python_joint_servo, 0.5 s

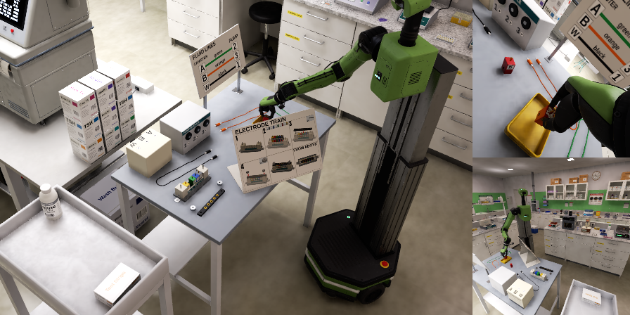R joints -9 35 95 -68 60, 400 -448 958, -7 -6 -100, 64 -77 0, 13, tips 14 27 125, 15 66 126, 6 43 69, -10 42 61. Torso joints 940. Base. Camera 1407 1367 2586, -31 -66 -68, -92 39 3
arm.servo_j([-0.164, 0.608, 1.662, -1.188, 1.042])
arm.gripper.move(0.013)
arm.move_thumb(0.014, 0.027, 0.125)
arm.move_index(0.015, 0.066, 0.126)
arm.move_middle(0.006, 0.043, 0.069)
arm.move_ring(-0.010, 0.042, 0.061)
torso.move(0.940)
base.move(0.000, 0.000, 0.000)

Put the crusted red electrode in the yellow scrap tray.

arm.servo_j([-0.169, 0.576, 1.566, -1.015, 0.940])
arm.gripper.move(0.000)
arm.move_thumb(0.014, 0.032, 0.124)
arm.move_index(0.016, 0.060, 0.125)
arm.move_ring(-0.010, 0.041, 0.061)
base.move(0.000, 0.000, -0.001)
